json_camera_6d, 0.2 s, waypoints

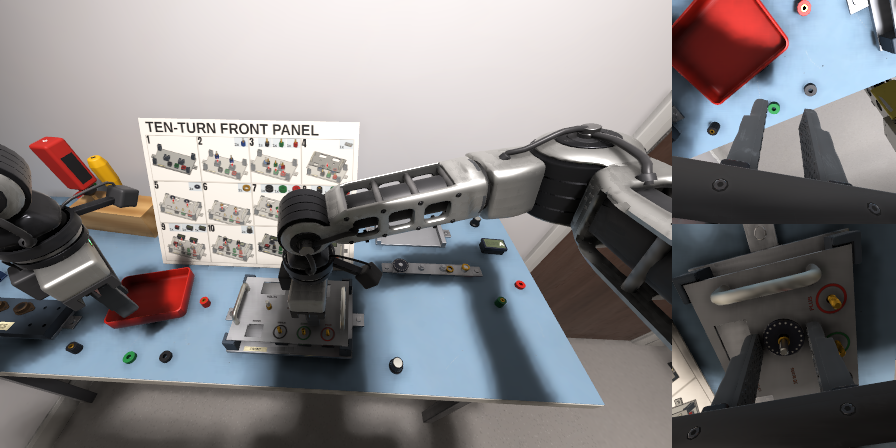R -36 143 446, 0 70 72, -5 72 -70, 39. L -311 109 369, 0 70 72, 76 47 -46, 28. Base. Head 0 46. Camera 472, 0 -70 -72
{"right": {"position": [-0.036, 0.143, 0.446], "rotation": [0.999, 0.034, -0.033, -0.047, 0.715, -0.697], "gripper": 0.039}, "left": {"position": [-0.311, 0.109, 0.369], "rotation": [0.655, -0.541, 0.528, 0.756, 0.470, -0.455], "gripper": 0.028}, "base": [0.000, 0.000, 0.000], "head": [0.002, 0.798]}

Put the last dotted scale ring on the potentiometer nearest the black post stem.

{"right": {"position": [-0.031, 0.122, 0.428], "rotation": [0.999, 0.034, -0.033, -0.048, 0.715, -0.697], "gripper": 0.039}, "left": {"position": [-0.311, 0.109, 0.369], "rotation": [0.655, -0.541, 0.528, 0.756, 0.471, -0.455], "gripper": 0.028}, "base": [0.000, 0.000, 0.000], "head": [0.002, 0.798]}
